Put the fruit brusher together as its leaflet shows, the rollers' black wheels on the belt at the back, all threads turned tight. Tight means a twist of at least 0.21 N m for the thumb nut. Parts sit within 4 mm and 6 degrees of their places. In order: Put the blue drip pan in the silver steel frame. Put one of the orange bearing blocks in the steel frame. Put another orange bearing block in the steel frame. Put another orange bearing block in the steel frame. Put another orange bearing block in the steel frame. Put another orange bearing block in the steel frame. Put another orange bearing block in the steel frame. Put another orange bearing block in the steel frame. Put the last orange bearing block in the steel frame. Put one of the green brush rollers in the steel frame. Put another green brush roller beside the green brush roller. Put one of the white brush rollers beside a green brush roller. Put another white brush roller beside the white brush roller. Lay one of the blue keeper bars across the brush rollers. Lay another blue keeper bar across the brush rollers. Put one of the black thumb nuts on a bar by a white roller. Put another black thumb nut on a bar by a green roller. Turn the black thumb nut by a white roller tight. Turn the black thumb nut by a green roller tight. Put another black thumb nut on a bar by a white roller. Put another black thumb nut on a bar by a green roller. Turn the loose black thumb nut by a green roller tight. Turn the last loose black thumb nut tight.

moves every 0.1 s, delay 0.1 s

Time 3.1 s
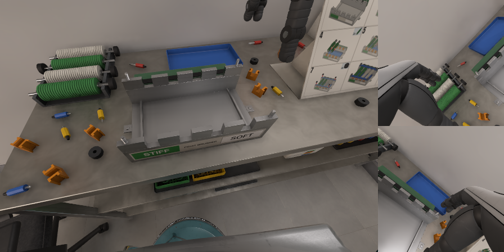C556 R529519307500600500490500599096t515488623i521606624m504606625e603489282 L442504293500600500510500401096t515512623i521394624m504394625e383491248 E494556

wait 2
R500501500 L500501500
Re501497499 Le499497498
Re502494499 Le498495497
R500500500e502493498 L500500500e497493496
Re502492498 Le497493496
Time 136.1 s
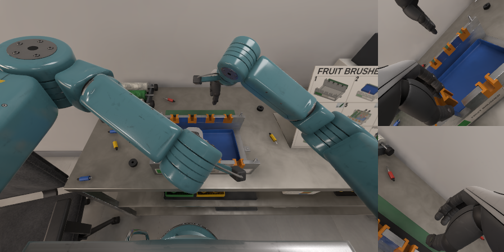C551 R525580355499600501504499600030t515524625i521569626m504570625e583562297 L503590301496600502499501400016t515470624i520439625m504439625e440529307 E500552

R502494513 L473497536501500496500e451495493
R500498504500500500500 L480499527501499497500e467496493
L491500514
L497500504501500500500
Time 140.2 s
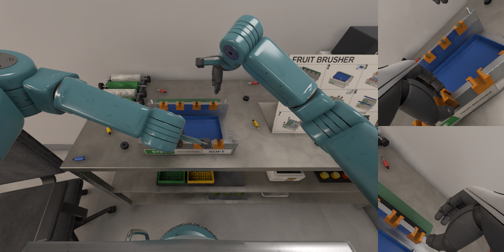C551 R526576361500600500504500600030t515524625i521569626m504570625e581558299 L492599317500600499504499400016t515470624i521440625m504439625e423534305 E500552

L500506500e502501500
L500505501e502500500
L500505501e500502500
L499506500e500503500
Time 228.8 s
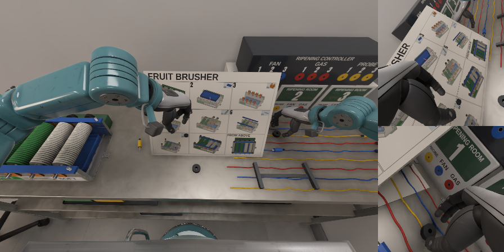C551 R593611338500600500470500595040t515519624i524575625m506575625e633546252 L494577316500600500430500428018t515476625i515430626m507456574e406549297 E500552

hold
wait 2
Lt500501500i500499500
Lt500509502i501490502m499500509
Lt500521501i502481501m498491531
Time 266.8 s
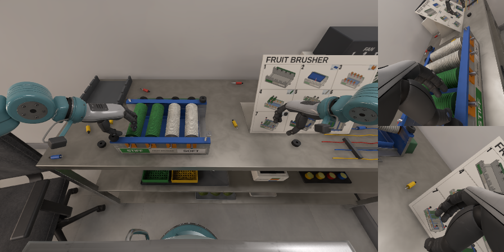C551 R586597331500600500471500596042t515518624i524576625m506575625e634541248 L449591321510599507419512443029t512471623i523428626m506427625e371546257 E500552

L482501494t503509502
L482501503t499511502
L485501506t496510501
L491501505t493508501
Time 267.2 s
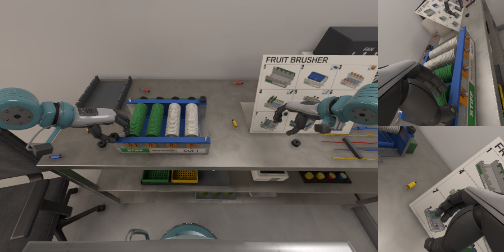C551 R586597331500600501471500596042t515518624i524576625m506575625e634541248 L444592318510599507419512443031t522473624i523428626m506427625e368543251 E500552

Lt492504500
Lt494501500
Lt497498500
L499500504t500496500
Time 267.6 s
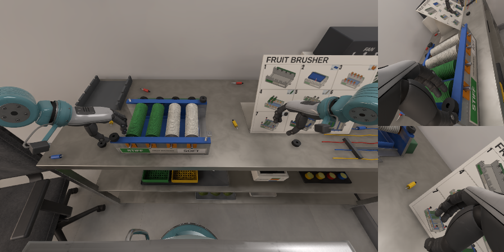C551 R586597331500600500471500596042t515518624i524576625m506575625e635541248 L441592319510599507419512443040t515483625i523428626m506427625e368543250 E500552

L498501511
L501501516t501496499
L507500516t500495499
L513500512t500493499
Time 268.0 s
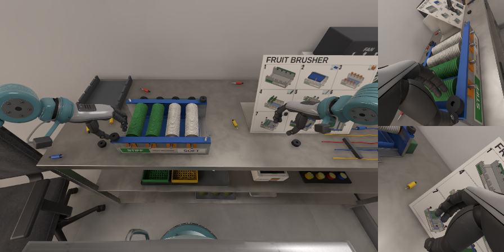C551 R586596331500600501471500596042t515518624i524576625m506575625e635541248 L441592323510599507419512443041t515483625i523428626m506427625e369544253 E500552

L518500505t501492499
L518500497t502492499
L516500489t504494499
L510501483t506498500
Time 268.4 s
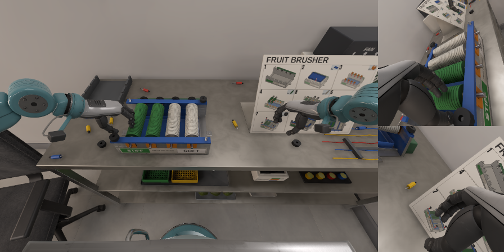C551 R586597331500600500471500596042t515518624i524576625m506575625e635541248 L447592326510599507419512443034t511477624i523428626m506427625e372548258 E500552

L501501481
L493501483t504503501
L487501488t502506502
L482503494498499503500t500509502
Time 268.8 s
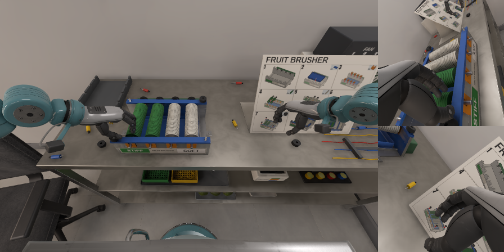C551 R586597331500600500471500596042t515518624i524576625m506575625e634541248 L448592319510599507419512443027t518470623i523428626m506427625e370546255 E500552

L478506500494500508500t497509501
L480507503493500510500t494511501
L491503503t494507501
Lt497501500
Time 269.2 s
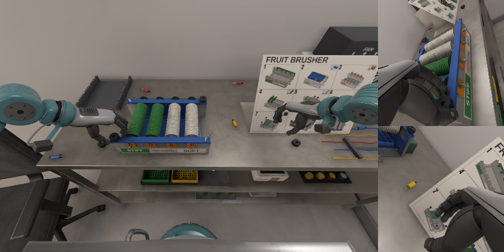C551 R586597331500600500471500596042t515518624i524576625m506575625e635541248 L440594318501600501418501442037t518479624i523428626m506427625e369544253 E500552

Lt499498500
hold
L500498505501500498500t500498500
L501496514504500495500
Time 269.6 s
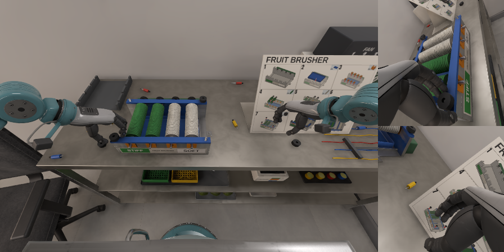C551 R586597331500600500471500596042t515518624i524576625m506575625e635541248 L439594318500600500418500442038t515480625i523428626m506427625e370544254 E500552

L504496519505500493500
L509497518504500494500
L514498512503500496500t501498499e504502511
L518499504t502496499e504502511
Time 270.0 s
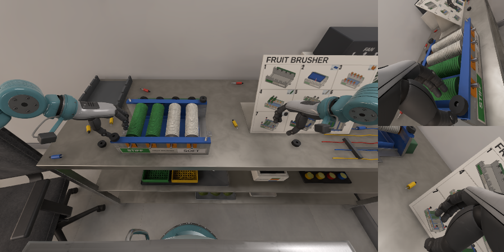C551 R586597331500600500471500596042t515518624i524576625m506575625e635541248 L441593324507600505419509442039t514482625i523428626m506427625e371546256 E500552

L518499496t503496499
L517500488t505493500
L513500482t509491500
L504502478t511497501
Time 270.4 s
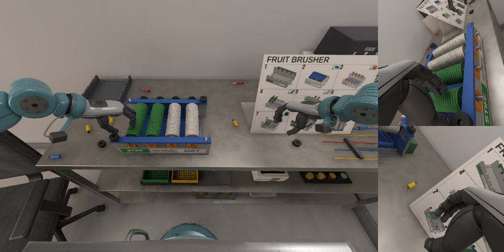C551 R586596330500600500471500596042t515518624i524576625m506575625e635541247 L448591325510599508419512443036t508478623i523428626m506427625e372546259 E500552

L492501481t508502501
L485500487t502503501
L482502495498500503500t498504501
L480505502494500508500t496503500
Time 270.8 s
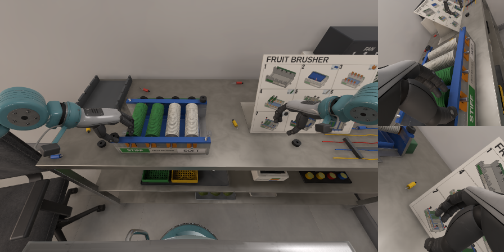C551 R586596331500600501471500596042t515518624i524576625m506575625e635541248 L446592317509599507419512443033t519475624i523428626m506427625e369544253 E500552

L483505505494500509500t495503500
L492503503496500505500
hold
hold
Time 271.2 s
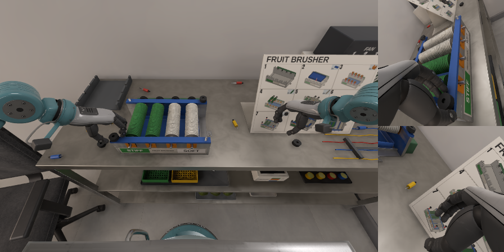C551 R586596330500600500471500596042t515518624i524576625m506575625e635541247 L440594318500600500418500442036t515479625i523428626m506427625e369543254 E500552

hold
L500500500t500494500i500505500m500505500
hold
Lt500494500i500506500m500505500
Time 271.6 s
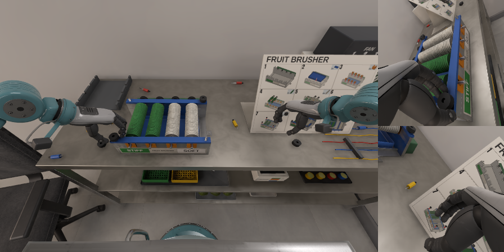C551 R586596331500600500471500596042t515518624i524576625m506575625e635541248 L440594318500600500418500442031t515476625i523430626m506430625e369544254 E500552

Lt500495500i500506500m500505500
Lt500495500i500501500m500505500
Lt501495499i500504499m500502499
Lt502483495i499509497m500507497
Lt502477491i498513496m500510495
L500500500500504500500t502478492
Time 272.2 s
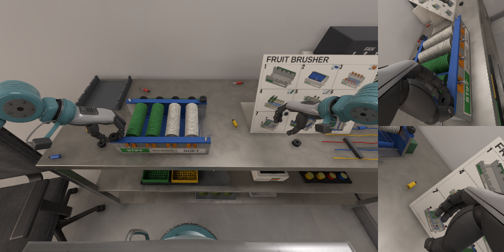C551 R586596331500600500471500596042t515518624i524576625m506575625e635541248 L440593318500600500418500442022t515471625i524434626m506434625e369544254 E500552

L500499500500511500500t502478492i498513496m500511496
L501499500500516500500
L501499500500517500500
L500499500500517500500
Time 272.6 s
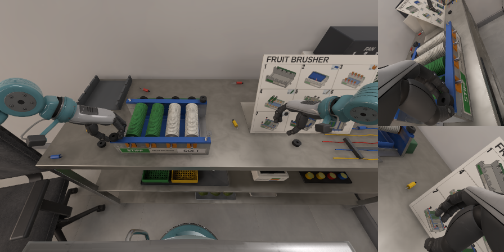C551 R586596330500600500471500596042t515518624i524576625m506575625e635541248 L440594318500600500410500457021t515471624i524435625m506435625e370544255 E500552

L500499500500517500500
L500499500500517500500
L500499500500518500500
L501499499500518500500
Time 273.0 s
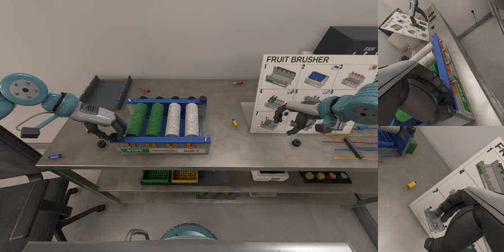C551 R586596330500600500471500596042t515518624i524576625m506575625e635541248 L439594318500600500402500478021t516471624i524435625m506435625e372546259 E500552

L501499499500517500500
L500499499500517500500t501476492i498514496m499511496
L500499499500517500500t501473490i498515495m499512495
L500499499500517500500t502470488i497516495m500514494
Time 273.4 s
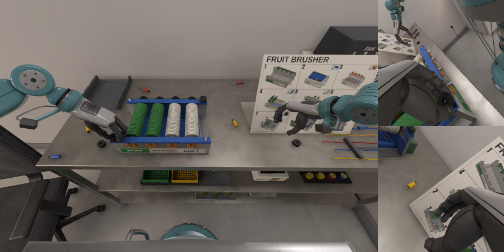C551 R586596330500600500471500596042t515518624i524576625m506575625e635541248 L439594318500600500400500507020t516471624i524435625m506435625e375549264 E500552

L500499500500518500500t502469487i497517494m500514494e508500514
L501500500500518501500
L500499499500517501500
L500499499500517500500
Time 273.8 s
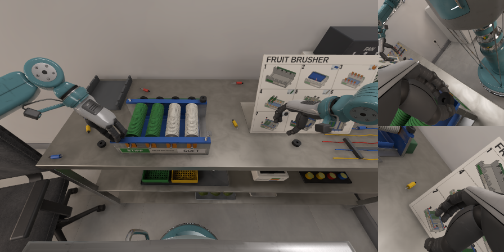C551 R586596331500600500471500596042t515518624i524576625m506575625e635541248 L440594318500600500406500533020t518470624i524436625m505436625e378550270 E500552

L500500499500518500500t499469487
L500499499500518501500
L500499499500517501500t497469487
L500500499500515500500
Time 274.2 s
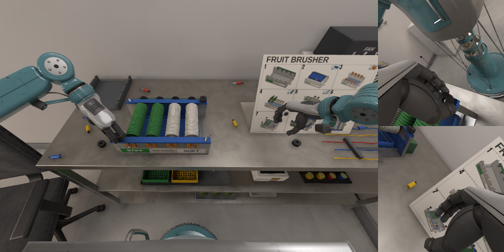C551 R586596331500600500471500596042t515518624i524576625m506575625e635541248 L440594318500600500417500556019t520470624i524436625m505436625e383551276 E500552

L500499499500511500500t495469487m501513494
L500499499500507501500
L500499499500506501500
L500499499500506500500
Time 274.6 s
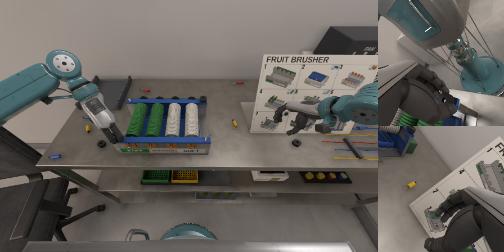C551 R586596331500600500471500596042t515518624i524576625m506575625e635541248 L440594318500600500426500567019t520470624i524436625m506436625e385552279 E500552

L500500499500506500500t493469487
L500499499500506500500
L500499499500507500500
L500500499500507500500
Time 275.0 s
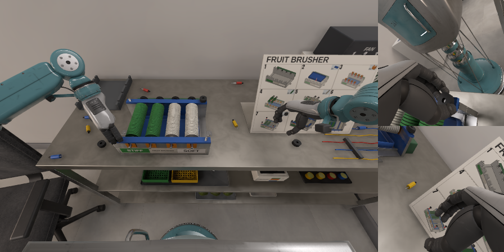C551 R586596331500600500471500596042t515518624i524576625m506575625e635541248 L440594318500600500432500573019t520470624i524436625m506437625e387552281 E500552

L500499499500506501500
L500499499500506501500t491469487i498516495
L500500499500507500500
L500499499500507500500
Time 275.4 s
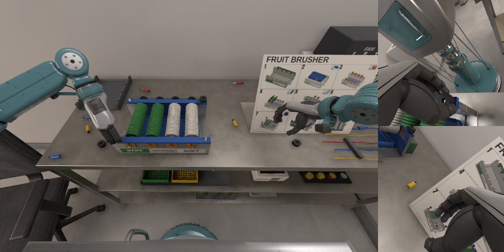C551 R586596331500600500471500596042t515518624i524576625m506575625e635541248 L440594318500600500438500579019t520470624i524436625m506437625e388552282 E500552

L500499499500506500500
L500500499500506500500
L500500500500499500500t490469487m500512495
hold
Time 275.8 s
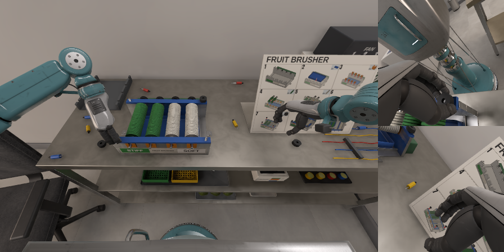C551 R586596331500600500471500596042t515518624i524576625m506575625e635541248 L440594318500600500444500583019t520470624i524437625m506437625e390552284 E500552

hold
Lt490469487i498515495
hold
Lt493478492i498510497m500509497
Lt497493498i499503499m500503499
Lt500501500i500499500m500499500
Lt500501500i500499500m500499500
Lt499502500i500498500m500498500
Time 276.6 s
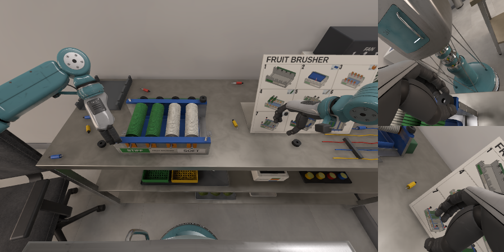C551 R586596331500600500471500596042t515518624i524576625m506575625e635541248 L439594318500600500441500581021t519471624i524436626m506436625e389552283 E500552

L500500500i500498500m500498500
Lt498506500i500494500m500493500
Lt496507500i500494500
Lt497505500m501496500
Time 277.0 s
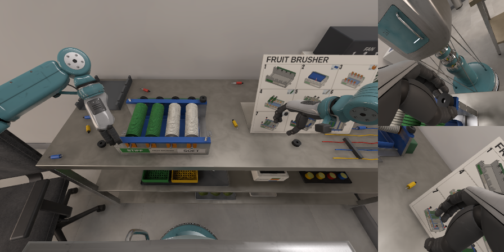C551 R586596331500600500471500596042t515518624i524576625m506575625e635541248 L440594318500600500442500581031t519476625i524431626m506430625e389552283 E500552

hold
L500500500500499500500t499500500
L500500500500493500500
L500500500500486500500
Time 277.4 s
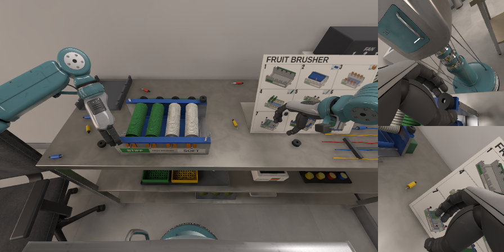C551 R586596331500600500471500596042t515518624i524576625m506575625e635541248 L440594318500600500440500580037t516479624i524428626m507428625e389552283 E500552

L500500500500479500500
L500500500500473500500
L500500499500470500500
L500499500500470500500
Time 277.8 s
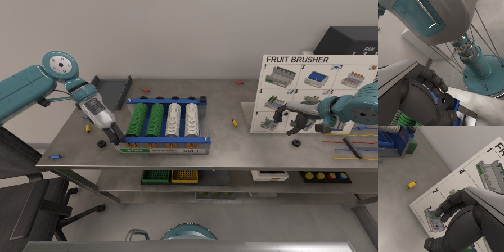C551 R586596331500600500471500596042t515518624i524576625m506575625e635541248 L440594318500600500417500556036t516479625i524428626m507428625e384552278 E500552

L500500500500470500500
L500500500500470499500
L500500500501470499500e484490476
L500500500500471500500
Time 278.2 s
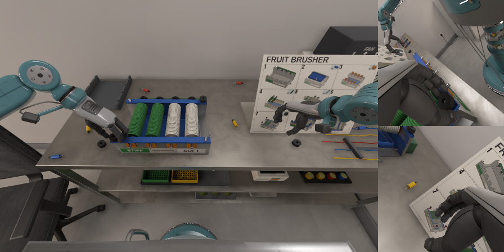C551 R586596331500600500471500596042t515518624i524576625m506575625e635541248 L440594318500600500401500513036t516479625i524428626m507428625e377551268 E500552

L500500500500471500500
L500500500500470500500
L500499499500471500500
L500499499500473499500
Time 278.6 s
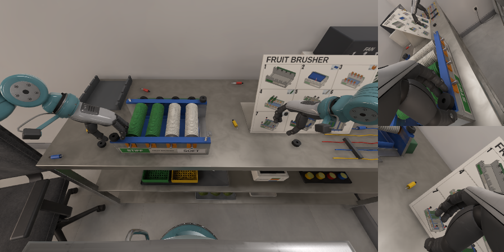C551 R586596331500600500471500596042t515518624i524576625m506575625e635541248 L440594318499600500403499475036t516479625i524428626m507428625e372547259 E500552

L500500500500478499500
L500500500500485500500
L500500500500493500500
L500500500500498500500
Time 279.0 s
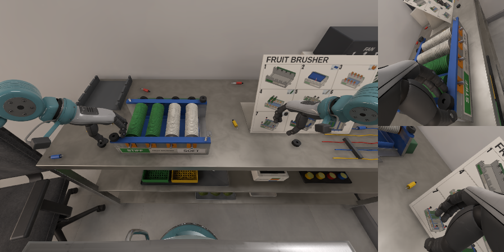C551 R586596331500600500471500596042t515518624i524576625m506575625e635541248 L440593318500600500416500445036t516479625i524428626m507428625e370544254 E500552

hold
hold
Lt499496500i500505500m500503500
Lt499494500i500506500m500505500
Li500506500m500505500
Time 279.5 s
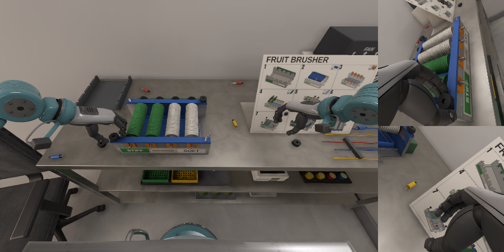C551 R586596331500600500471500596042t515518624i524576625m506575625e635541248 L440593318500600500418500443032t515477625i524430626m507429625e370544254 E500552

Lt500495500i500506500m500505500
Lt500500499i500506500m500505500
Lt500501500i500502500m500505500
Lt501491498i499505498m500503498
Lt502478494i498510496m499507496
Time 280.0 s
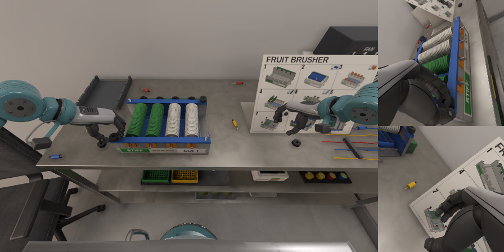C551 R586596331500600500471500596042t515518624i524576625m506575625e635541248 L440593318500600500417500444025t515475624i525436626m507435626e370544254 E500552

Lt503468488i497515494m499512494
Lt503467487i497516494m499514494
L500500500500501500500t503469488
L500500501500508500500t503473490i498515495m500512495
L500500501500514500500t503471489i498516495m500513495
L500500500500517500500t502469487i497517494
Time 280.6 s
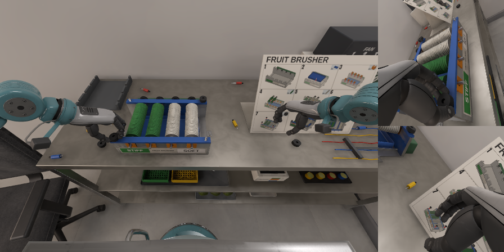C551 R586596331500600500471500596042t515518624i524576625m506575625e635541248 L440594318500600500415500447021t516472624i524437625m506436624e370545255 E500552

L501500499500518500500t501469488
L501500499500518500500
L501500499500518500500
L501500498500518500500
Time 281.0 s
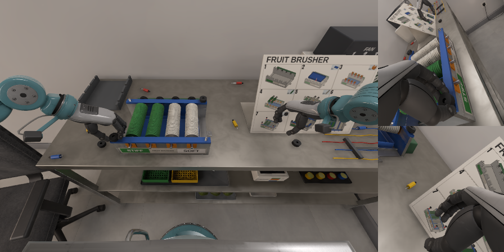C551 R586596331500600500471500596042t515518624i524576625m506575625e635541248 L440593318500600500405500467020t518472624i523436626m506438624e371547258 E500552

L501500498499517500500t495469487i498519493m500509495
L500500497499513500500
L501500497500509500500t492470488
L501500497500507501500
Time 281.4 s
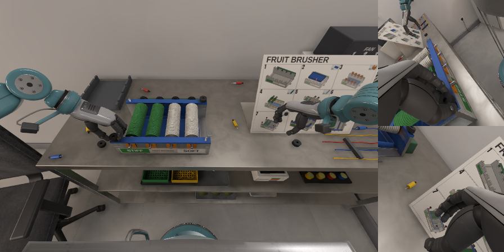C551 R586596330500600500471500596042t515518624i524576625m506575625e635541247 L440594318500600500400500492019t522471624i523435626m505439624e374549262 E500552

L501499497499507501500t490471488m501509496e502497506
L500500500500500500500e500500500
hold
L500500499t489471488
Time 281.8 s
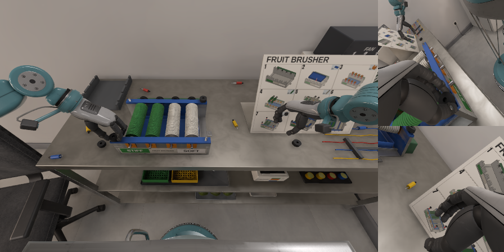C551 R586596330500600500471500596042t515518624i524576625m506575625e635541247 L440594318500600500400500497018t522470624i524435626m505439624e374549263 E500552

hold
hold
R508505498 Lt494474490i497518494m500508496
R517510497 Lt495488497i499508498m500504499
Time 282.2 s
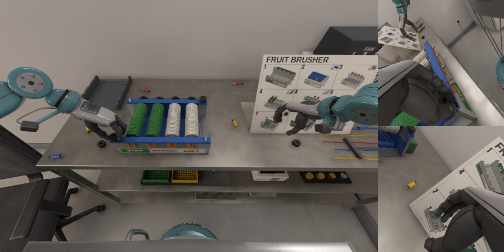C551 R586596331500600500471500596042t515518624i524576625m506575625e635541248 L439594319500600501400500496019t521470624i524435626m505439624e374549263 E500552

R527517495 Lt501500500i500499500m500499500
R533521494 Lt500501500
R536522493 Lt499501500i500499500m501498500
R534521493 L500498499t499499500i500501500m501499500
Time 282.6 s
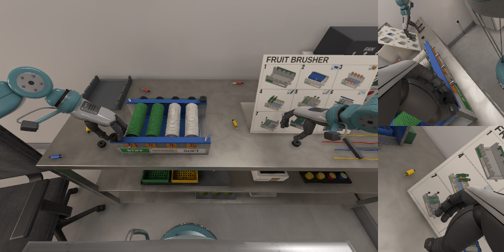C551 R597603329500600500471500596042t515518624i524576625m506575625e636539242 L439594319500600501400500496022t522472624i525433626m505438624e374549263 E500552

R527517494 L500485499500500500500t499501500i500499500m500498500
R519511496 L499472500500498500500t497507499i499493499m500491500
R510505498 L491468505500489500500t495511500i499491499m501487500
L483474510500479500500t496508500i500493499m501490500
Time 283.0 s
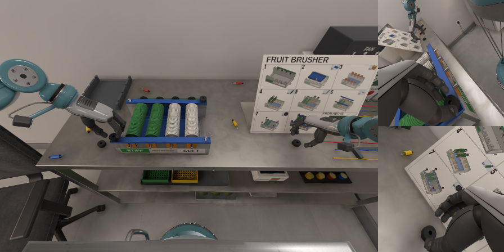C551 R608610326500600500471500596042t515518624i524576625m506575625e636537239 L439588319500600501400500495027t521474624i524431626m505434624e374547263 E500552

L478493512500472500500t497503500i500498500m501496500
R499500500 L476512513500469500500t498500500
L475521514500468500500
L474523514500468500500m500500501
